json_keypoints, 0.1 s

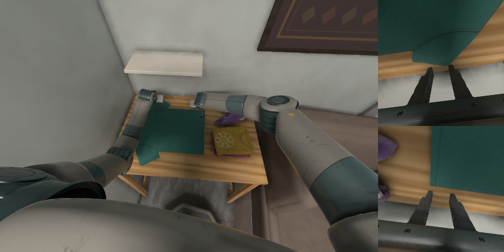R 780 107 52, 57 10 -82, -17 98 0, 40. L 783 399 52, 66 12 -74, -17 99 0, 37. Base. Head 14 54. Camera 127 20 762, 56 14 -81, 25 -97 0
{"right": {"points": [712.4, 95.0, 150.5, 785.6, 77.4, 52.4, 775.2, 136.6, 52.4]}, "left": {"points": [703.1, 384.8, 140.8, 778.0, 426.9, 52.3, 787.7, 370.6, 52.2]}, "base": [0.0, 0.0, 0.000], "head": [0.249, 0.948]}

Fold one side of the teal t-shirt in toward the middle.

{"right": {"points": [712.4, 94.8, 150.6, 785.7, 77.3, 52.4, 775.2, 136.5, 52.5]}, "left": {"points": [722.7, 390.6, 134.0, 796.7, 432.3, 44.5, 806.4, 375.9, 44.5]}, "base": [0.1, 0.0, 0.000], "head": [0.251, 0.948]}
